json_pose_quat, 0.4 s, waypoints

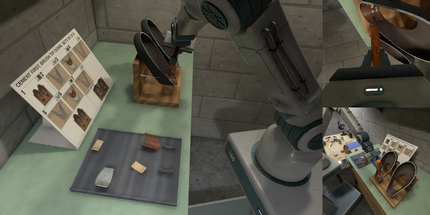R 265 -500 234, -12 -71 -69, 94 -31 15, 25. Camera 501 311 665, -17 -73 -66, -98 19 4
{"arm": {"position": [0.265, -0.500, 0.234], "rotation": [0.283, 0.764, 0.513, -0.271], "gripper": 0.025}}

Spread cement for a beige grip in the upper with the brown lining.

{"arm": {"position": [0.268, -0.407, 0.242], "rotation": [0.200, 0.797, 0.541, -0.180], "gripper": 0.000}}
